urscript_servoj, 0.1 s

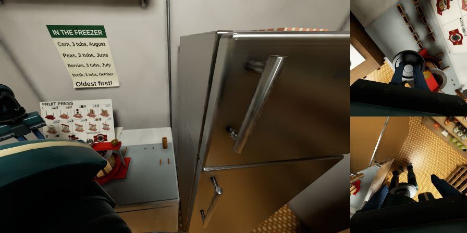R joints 150 45 -99 108 -38 108 -106, 282 -177 515, 0 0 -100, -9 -100 0, 110. L joints 80 135 -83 96 -83 90 -134, 67 667 243, 0 0 -100, 100 -9 0, 25. Torso joints 488. Base. Head 34 34. Camera 103 50 585, 69 47 -55, 56 -83 0
servoj([2.6221, 0.7827, -1.7256, 1.8838, -0.6589, 1.8857, -1.8512]) # right
rq_move(0) # right
servoj([1.4036, 2.3596, -1.4440, 1.6680, -1.4551, 1.5677, -2.3458]) # left
rq_move(198) # left
set_torso([0.488])
set_base([0.000, 0.000, 0.0000])
set_head([0.5951, 0.5863])

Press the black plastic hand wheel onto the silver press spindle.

servoj([2.6227, 0.7814, -1.7251, 1.8820, -0.6585, 1.8861, -1.8515]) # right
servoj([1.3679, 2.3267, -1.3154, 1.7897, -1.4113, 1.6473, -2.1755]) # left
rq_move(255) # left
set_base([0.000, 0.000, -0.0001])
set_head([0.5932, 0.5863])
